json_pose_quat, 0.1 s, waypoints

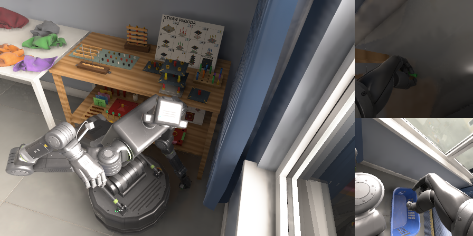R 207 -337 900, 0 0 -100, 100 8 0, 23, tips 15 20 125, 15 73 125, 7 44 74, -10 40 66, -22 39 59. L 215 301 32, -32 -19 -93, -70 -61 37, 0, tips 9 -40 124, 18 -62 107, 6 -43 74, -10 -33 67, -34 -117 93. Base. Camera 707 -605 1757, -39 60 -70, 79 61 8
{"right": {"position": [0.207, -0.337, 0.900], "rotation": [0.001, 0.677, 0.736, -0.001], "gripper": 0.023, "thumb": [0.015, 0.020, 0.125], "index": [0.015, 0.073, 0.125], "middle": [0.007, 0.044, 0.074], "ring": [-0.010, 0.040, 0.066], "little": [-0.022, 0.039, 0.059]}, "left": {"position": [0.215, 0.301, 0.032], "rotation": [0.157, 0.891, -0.412, -0.106], "gripper": 0.000, "thumb": [0.009, -0.040, 0.124], "index": [0.018, -0.062, 0.107], "middle": [0.006, -0.043, 0.074], "ring": [-0.010, -0.033, 0.067], "little": [-0.034, -0.117, 0.093]}, "base": [0.000, 0.000, 0.000]}

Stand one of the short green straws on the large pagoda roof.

{"right": {"position": [0.208, -0.337, 0.900], "rotation": [0.001, 0.673, 0.739, 0.003], "thumb": [0.015, 0.019, 0.124], "index": [0.015, 0.074, 0.125], "little": [-0.021, 0.039, 0.059]}, "left": {"position": [0.218, 0.300, 0.030], "rotation": [0.158, 0.907, -0.379, -0.090], "middle": [0.007, -0.043, 0.074], "ring": [-0.010, -0.032, 0.067]}}
